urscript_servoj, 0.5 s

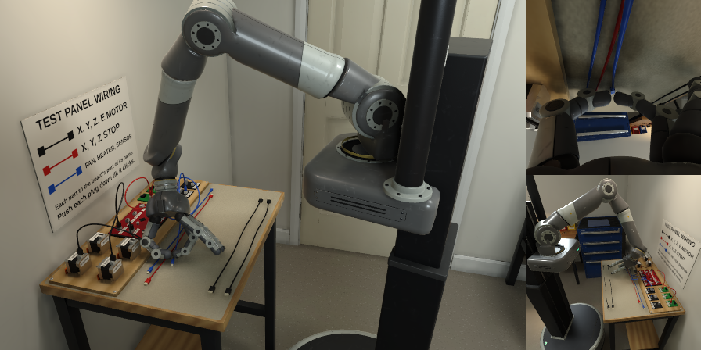R joints -33 57 -21 103 -101 -66 -41, 471 255 15, -34 40 -85, -87 -48 12, 3, tips 0 -16 156, 30 122 159, 0 11 157, -30 122 158. Torso joints 844. Base. Camera -155 898 694, 43 -78 -45, -88 -48 -1
servoj([-0.5769, 1.0013, -0.3647, 1.7992, -1.7558, -1.1493, -0.7241])
rq_move(250)
set_thumb([0.000, -0.016, 0.156])
set_index([0.030, 0.122, 0.159])
set_middle([0.000, 0.011, 0.157])
set_ring([-0.030, 0.122, 0.158])
set_torso([0.844])
set_base([0.000, 0.000, 0.0000])

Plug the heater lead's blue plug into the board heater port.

servoj([-0.5728, 1.0200, -0.3594, 1.7902, -1.7484, -1.1390, -0.7368])
rq_move(244)
set_thumb([0.000, -0.016, 0.158])
set_index([0.030, 0.125, 0.157])
set_middle([0.000, 0.014, 0.160])
set_ring([-0.030, 0.125, 0.157])
set_base([0.000, 0.000, 0.0001])
